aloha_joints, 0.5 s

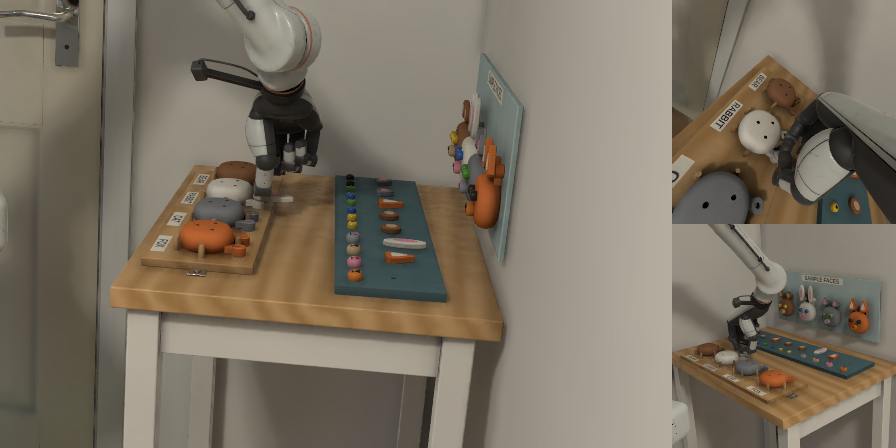R joints 17 24 111 32 61 -133, 571 -19 17, 0 -1 -100, 41 91 -1, 0, tips 25 58 151, 28 73 152, 9 62 99, -14 57 88, -30 56 79. Torso joints 434. Base. Camera 6 -1567 460, 39 88 -28, 92 -38 8
[0.302, 0.418, 1.934, 0.564, 1.062, -2.322, 0.00, 0.025, 0.058, 0.151, 0.028, 0.073, 0.152, 0.009, 0.062, 0.099, -0.014, 0.057, 0.088, -0.030, 0.056, 0.079, 0.434, 0.000, 0.000, 0.000]

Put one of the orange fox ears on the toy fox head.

[0.393, 0.451, 1.791, 0.425, 1.235, -2.409, 0.11, 0.024, 0.041, 0.155, 0.024, 0.092, 0.156, 0.008, 0.061, 0.105, -0.014, 0.058, 0.093, -0.030, 0.056, 0.083, 0.435, 0.000, 0.000, 0.000]
